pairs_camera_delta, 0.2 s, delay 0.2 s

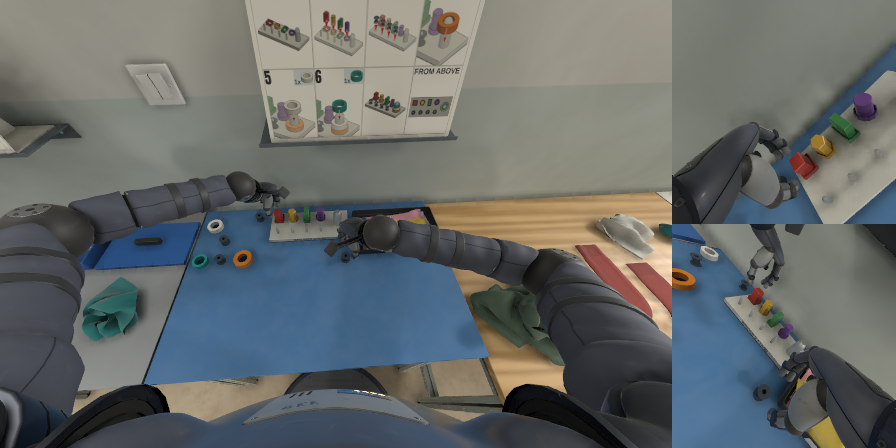R 38 67 659, 0 62 79, -38 -73 57, 48, tips 15 15 124, 24 78 126, 6 78 125, -10 40 66, -21 39 60. L -217 -52 767, -3 62 79, -10 78 -62, 36, tips 15 -21 124, 23 -72 125, 6 -72 125, -10 -40 66, -21 -39 59. Base. Head 0 52. Camera 658, 0 -62 -79

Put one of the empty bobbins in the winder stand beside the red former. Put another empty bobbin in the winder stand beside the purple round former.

R: position x=+0 y=+0 z=+0 thumb thumb_x=+0 thumb_y=+0 thumb_z=+0 index index_x=+0 index_y=+0 index_z=+0 middle middle_x=+0 middle_y=+0 middle_z=+0 ring ring_x=+0 ring_y=+0 ring_z=+0 little little_x=+0 little_y=+0 little_z=+0 | L: position x=-13 y=+2 z=-7 rotation rx=+1.0 ry=+7.1 rz=+13.0 grip=+6 thumb thumb_x=+0 thumb_y=+3 thumb_z=+0 index index_x=+0 index_y=-3 index_z=+0 middle middle_x=+0 middle_y=-3 middle_z=+0 ring ring_x=+0 ring_y=+0 ring_z=+0 little little_x=+0 little_y=+0 little_z=-1 | base forward=+0 left=+0 turn_left=+0.0 | head pan=+0.1 tilt=+0.0
